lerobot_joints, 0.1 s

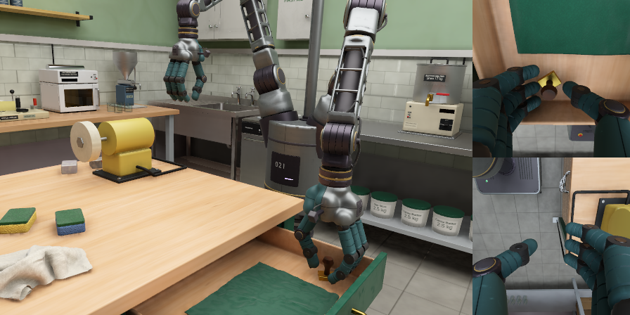R joints -8 -7 -14 124 -25 63 5, 428 -352 1174, 0 0 -100, 100 0 0, 56, tips 0 -44 232, 37 41 235, 0 41 235, -37 41 235. L joints 13 49 -16 89 -12 36 76, 689 468 788, -1 1 -100, 0 -100 -1, 47, tips 0 39 232, 37 -35 234, 0 -36 234, -37 -35 234. Torso joints 101. Camera 1577 843 1308, -76 -60 -24, -63 78 4
{"right_j1.pos": -7.9, "right_j2.pos": -7.2, "right_j3.pos": -13.8, "right_j4.pos": 124.2, "right_j5.pos": -24.5, "right_j6.pos": 62.8, "right_j7.pos": 5.3, "right_grip.pos": 28, "right_thumb_x.pos": 0.0, "right_thumb_y.pos": -43.8, "right_thumb_z.pos": 231.6, "right_index_x.pos": 36.8, "right_index_y.pos": 40.6, "right_index_z.pos": 234.5, "right_middle_x.pos": 0.0, "right_middle_y.pos": 40.6, "right_middle_z.pos": 234.5, "right_ring_x.pos": -36.8, "right_ring_y.pos": 40.6, "right_ring_z.pos": 234.5, "left_j1.pos": 12.8, "left_j2.pos": 49.3, "left_j3.pos": -16.2, "left_j4.pos": 88.8, "left_j5.pos": -11.5, "left_j6.pos": 35.7, "left_j7.pos": 76.4, "left_grip.pos": 23, "left_thumb_x.pos": 0.0, "left_thumb_y.pos": 38.7, "left_thumb_z.pos": 231.8, "left_index_x.pos": 36.8, "left_index_y.pos": -35.5, "left_index_z.pos": 234.4, "left_middle_x.pos": 0.0, "left_middle_y.pos": -36.4, "left_middle_z.pos": 234.3, "left_ring_x.pos": -36.8, "left_ring_y.pos": -35.4, "left_ring_z.pos": 234.4, "t1.pos": 101.0}

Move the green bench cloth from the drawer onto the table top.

{"right_j1.pos": -7.9, "right_j2.pos": -7.2, "right_j3.pos": -13.8, "right_j4.pos": 124.2, "right_j5.pos": -24.5, "right_j6.pos": 62.8, "right_j7.pos": 5.3, "right_grip.pos": 28, "right_thumb_x.pos": 0.0, "right_thumb_y.pos": -43.7, "right_thumb_z.pos": 231.7, "right_index_x.pos": 36.9, "right_index_y.pos": 41.1, "right_index_z.pos": 234.6, "right_middle_x.pos": 0.0, "right_middle_y.pos": 41.0, "right_middle_z.pos": 234.6, "right_ring_x.pos": -36.9, "right_ring_y.pos": 41.0, "right_ring_z.pos": 234.6, "left_j1.pos": 12.7, "left_j2.pos": 49.3, "left_j3.pos": -16.2, "left_j4.pos": 88.9, "left_j5.pos": -11.5, "left_j6.pos": 35.6, "left_j7.pos": 76.5, "left_grip.pos": 23, "left_thumb_x.pos": 0.0, "left_thumb_y.pos": 38.3, "left_thumb_z.pos": 231.8, "left_index_x.pos": 36.9, "left_index_y.pos": -35.2, "left_index_z.pos": 234.5, "left_middle_x.pos": 0.0, "left_middle_y.pos": -35.8, "left_middle_z.pos": 234.3, "left_ring_x.pos": -36.9, "left_ring_y.pos": -35.2, "left_ring_z.pos": 234.5, "t1.pos": 101.0}
